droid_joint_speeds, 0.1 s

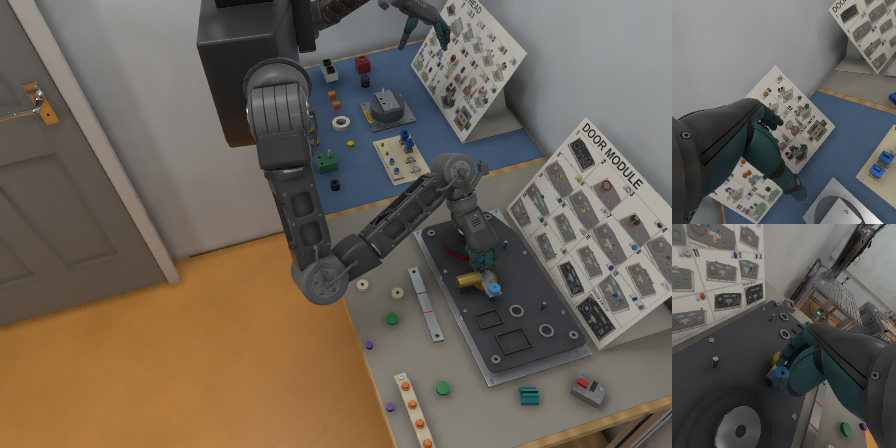R joints 0 32 -17 121 -8 -110 88, 426 -346 87, 2 -1 -100, 34 -94 1, 16, tips 15 31 124, 24 62 125, 6 63 125, -11 43 56. L joints 6 42 -2 142 41 -96 25, 417 252 254, 0 0 -100, -98 20 0, 96, tips 15 12 123, 21 -106 124, 4 -106 125, -13 -107 122. Torso joints 466. Base. Camera 109 -1035 1097, 1 64 -77, 99 -10 -8

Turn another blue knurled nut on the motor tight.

[0.00, -0.68, 0.31, -0.20, -0.71, -0.20, -0.08, 0.99, 0.000, 0.000, 0.000, 0.000, 0.000, 0.000, 0.000, 0.000, 0.000, 0.000, 0.000, 0.000, -0.02, 0.00, 0.01, 0.00, 0.00, 0.01, -0.01, 0.00, 0.000, 0.000, 0.000, 0.000, 0.000, 0.000, 0.000, 0.000, 0.000, 0.000, 0.000, 0.000, 0.004, 0.000, 0.000, 0.00]
